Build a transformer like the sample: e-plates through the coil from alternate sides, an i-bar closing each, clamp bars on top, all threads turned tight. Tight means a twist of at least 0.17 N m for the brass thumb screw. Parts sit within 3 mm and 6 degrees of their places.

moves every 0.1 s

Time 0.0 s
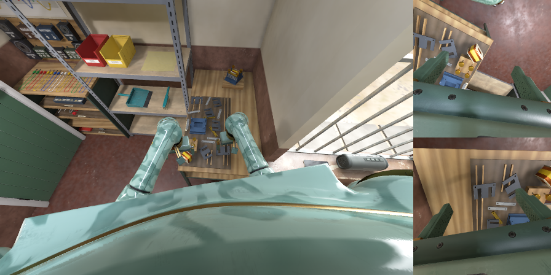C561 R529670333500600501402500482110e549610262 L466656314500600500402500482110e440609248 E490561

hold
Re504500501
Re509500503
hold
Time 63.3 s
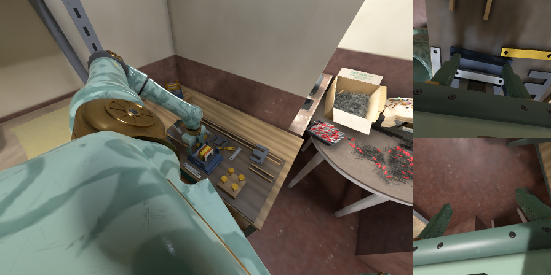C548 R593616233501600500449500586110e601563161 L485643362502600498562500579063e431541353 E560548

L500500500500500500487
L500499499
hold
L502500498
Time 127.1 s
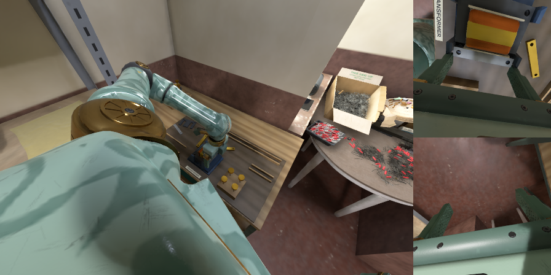C548 R593617233501600500449500586110e601563161 L506637345497600502563500578095e446549358 E560548

L499501500
hold
L500500500500500500510
L500500500500500500508
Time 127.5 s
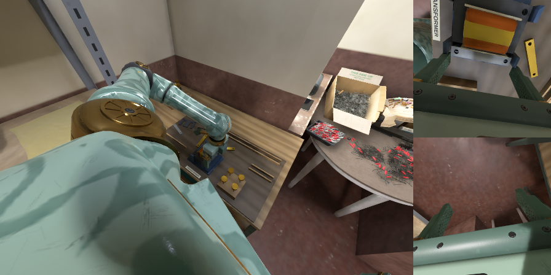C548 R592617233501600500449500586110e601563161 L507637345498600503563499578104e446549358 E560548

hold
hold
L501500498
L505502496
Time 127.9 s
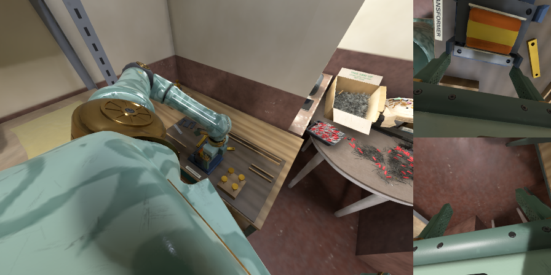C548 R593617233501600500449500586110e601563161 L507638344497600502563500578103e446550358 E560548

L505503495
L502501497
hold
hold
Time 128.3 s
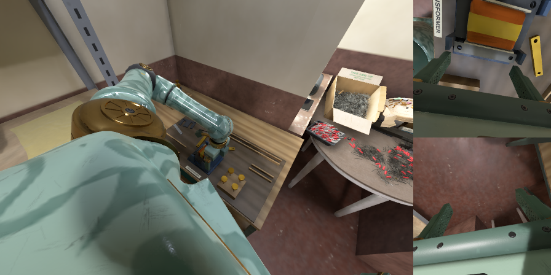C548 R593617233501600500449500586110e601563161 L508638343497600502563500578103e448551359 E560548

L500500500499500500460
L500500500499500500460
L500499499500500500472
hold
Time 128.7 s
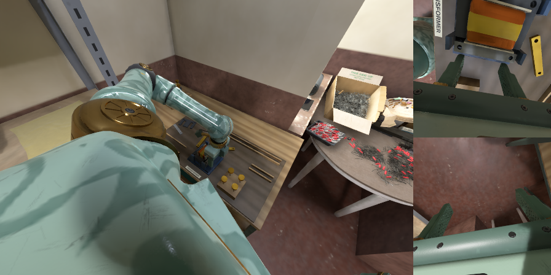C548 R593617233501600500449500586110e601563161 L508638343497600502563501578060e448551359 E560548

L500500500
L499500501
L497500502
L495499504
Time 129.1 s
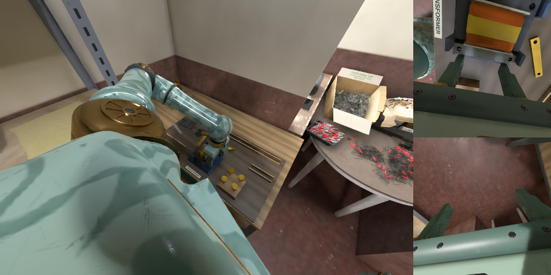C548 R593617233501600500449500586110e601563161 L507638344497600502563500578060e447551359 E560548

L495499504
L496500503
hold
L499500500
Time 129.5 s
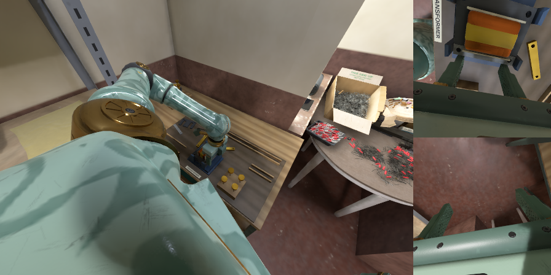C548 R593617233501600500449500586110e601563161 L506638345497600502563500578060e446550358 E560548

hold
hold
L501493499
L502485499500499500500
L501477502500497500500
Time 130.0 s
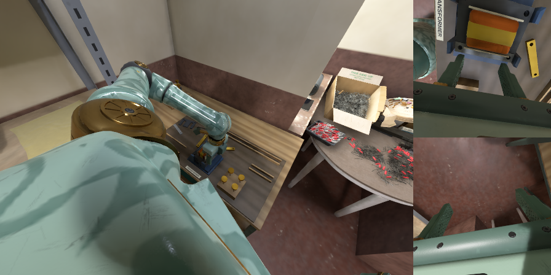C548 R593617233501600500449500586110e601563161 L506635344497600502562500578060e445549358 E560548

L498472506500494500477
L493476515500488500500
L487483526500482499500
L481492536500475500500
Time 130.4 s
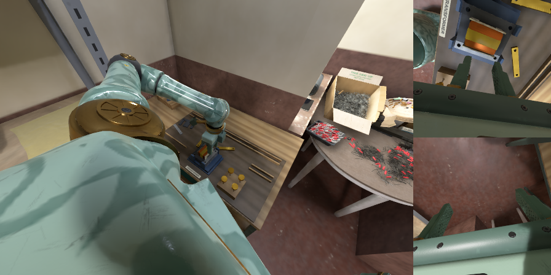C548 R593617233501600500449500586110e601563161 L503625351498600501547500588037e438543356 E560548

L477497544500469500500
L474500550500464500500
L471500555500461499500
L469499558501459499500
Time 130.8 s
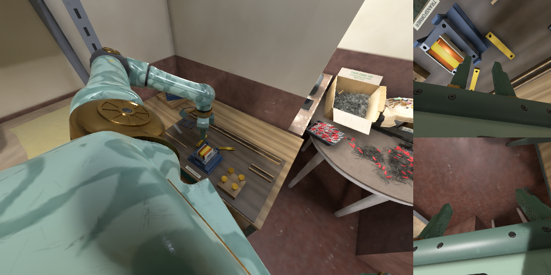C548 R593617233501600500449500586110e601564161 L492625373498600499495501600037e431539353 E560548

L469500558501459500500
L469504559501459500500
L471510558501460500500
L473518552501463500500
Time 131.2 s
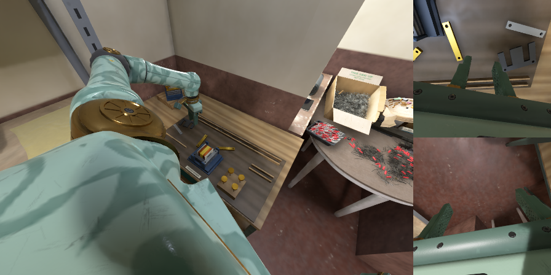C548 R593617233501600500449500586110e601563161 L479627399499600499437501578037e433540354 E560548

L476525546501467500500
L479528538502473500500
L484528529502480501500
L490521519502486501500e524517506
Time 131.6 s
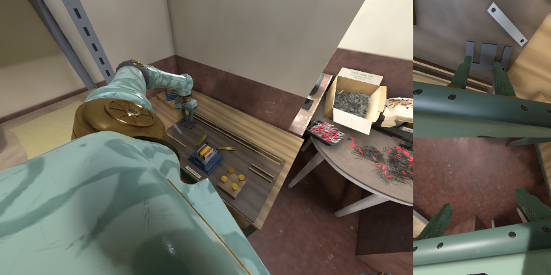C548 R593617233501600500449500586110e601563161 L470638416500600499410501544037e445550358 E560548

L495514511501492500500e518510503
L498506505501497500500
L499502501
hold
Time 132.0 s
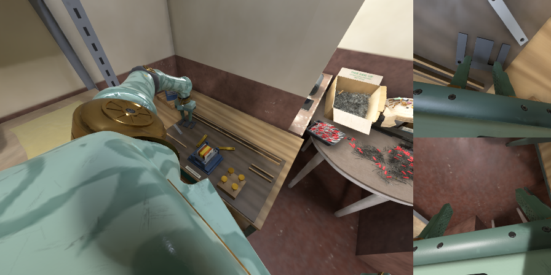C548 R593616233501600500449500586110e601563161 L468642419500600500407500537037e449552359 E560548

hold
hold
hold
L501503499
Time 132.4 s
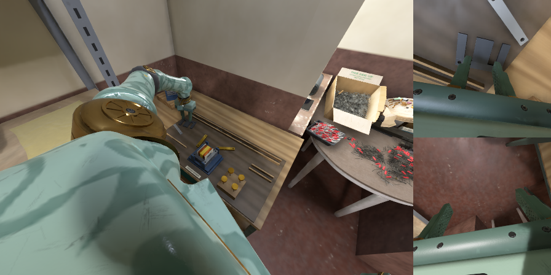C548 R593617233501600500449500586110e601563161 L468642419500600500407500537037e449552359 E560548

L501507499
L501512499
L501515499
L501513499
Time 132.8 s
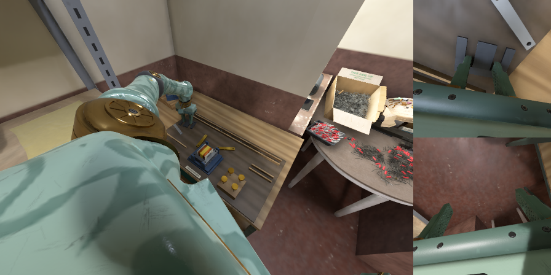C548 R593616233501600500449500586110e601563161 L469647419500600500407500537037e452556359 E560548

L500509500
hold
L499501500500500500463
hold
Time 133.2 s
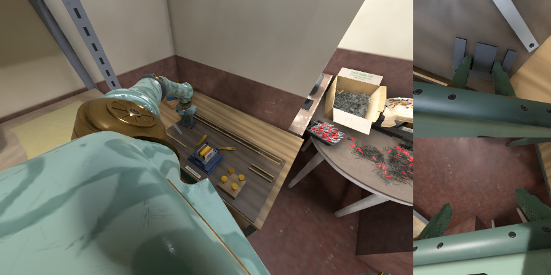C548 R593616233501600500449500586110e601563161 L469649419500600500407500537037e454558358 E560548

hold
hold
hold
hold
hold
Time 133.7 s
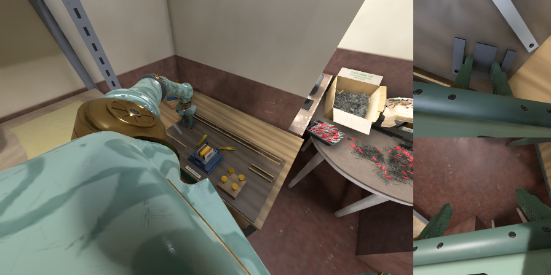C548 R593616233501600500449500586110e601563161 L469650419500600500407500537031e454558358 E560548

hold
L501498499500501499500
L503492496500503499500
L504482491500506500500
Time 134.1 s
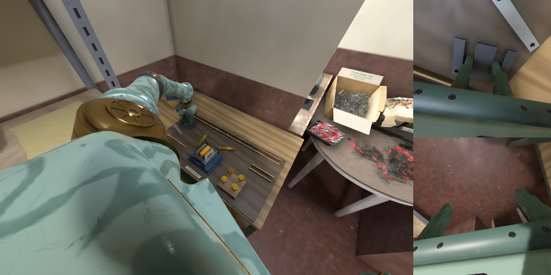C548 R593616233501600500449500586110e601563161 L470647418500600500409500540031e452556358 E560548

L509467482500512500500
L514455473499518500500
L520450463499525500500
L525453454499530499500
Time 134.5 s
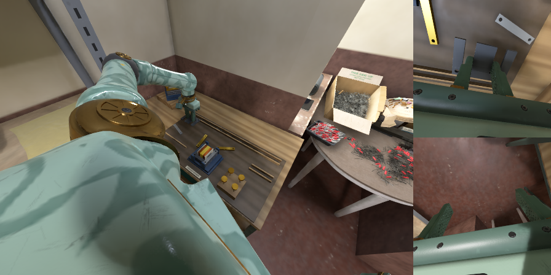C548 R593617233501600500449500586110e601563161 L477629404500600500426500567031e437543356 E560548

L529464446499536500500
L532476441499540500500
L534487439499541500500
L535495438499541500500
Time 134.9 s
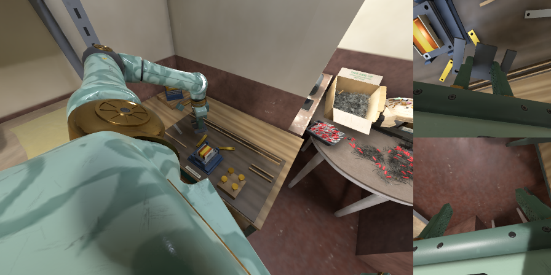C548 R593617233501600500449500586110e601563161 L491620378500600501477499597031e429537352 E560548

L534499438499541500500
L533500439499541500500
L531506443499538500500
L528514449499534500500
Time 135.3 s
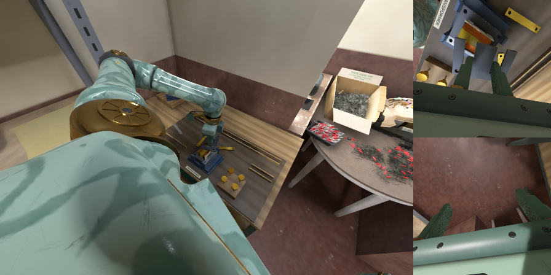C548 R593616233501600500449500586110e601563161 L505622353500600501535500593031e436541355 E560548

L522523458500527500500
L517528467500521500500e529518508
L511525478499514500500
L507517487500508500500
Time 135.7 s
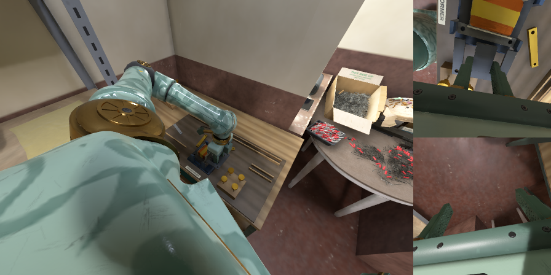C548 R592616233501600500449500586110e601563161 L511633341499600500560500580031e448549359 E560548

L502508494500504499500
hold
L500499500500500500500
hold
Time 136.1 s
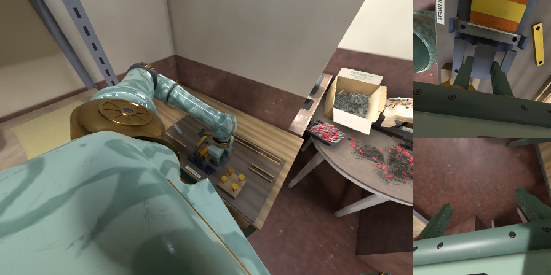C548 R593616233501600500449500586110e601563161 L512635340500600500562500578031e449550359 E560548

hold
hold
L498499501
L497499502
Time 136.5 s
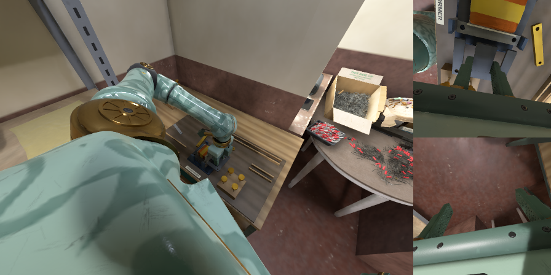C548 R592616233501600500449500586110e601563161 L512635340500600500562500578031e449550359 E560548

L496500503
L495501503
L495501503
L495501503
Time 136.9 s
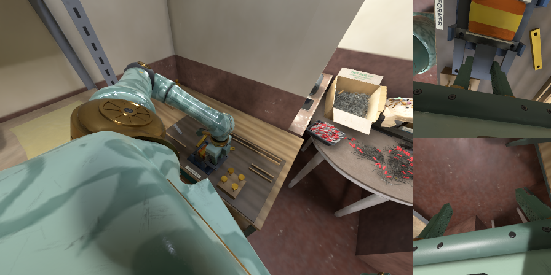C548 R592616233501600500449500586110e601563161 L510635342500600500562500578031e447550359 E560548

L496501503
L496501503
L495501503
L495500503
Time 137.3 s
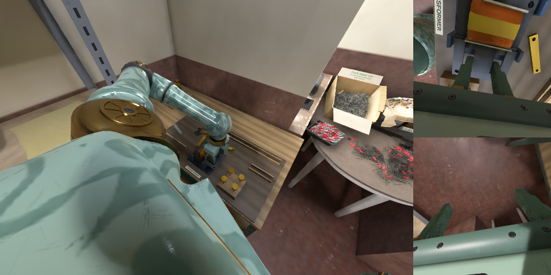C548 R592616233501600500449500586110e601563161 L508636343500600501562500578031e446549358 E560548

L495499503
L495499503
L496499503
L496499503
